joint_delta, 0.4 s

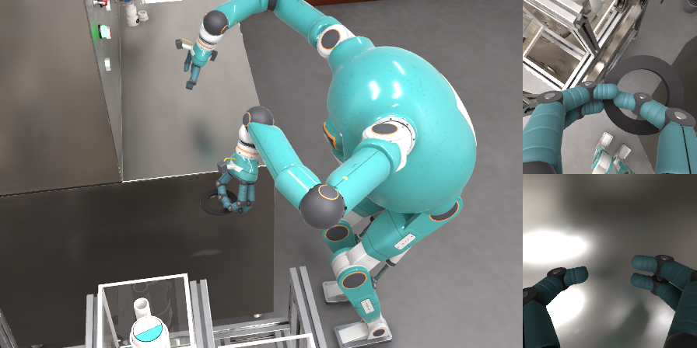R joints 80 89 -36 119 -106 91 -34, 536 -350 98, 40 -16 -90, -13 -98 12, 46, tips 0 -32 130, 12 31 131, -12 31 131. L joints 117 79 -68 130 -101 105 13, 485 261 132, 38 33 -87, 51 -85 -10, 2, tips 0 13 130, 12 1 127, -12 -14 132. Torso joints 348. Camera 582 1418 1349, -11 -72 -69, -99 16 -1

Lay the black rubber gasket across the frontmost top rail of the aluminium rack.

R501500500500500501500499t500500500i500501500m500500500 L454662523560550499556498t500494496i500497501m500509495
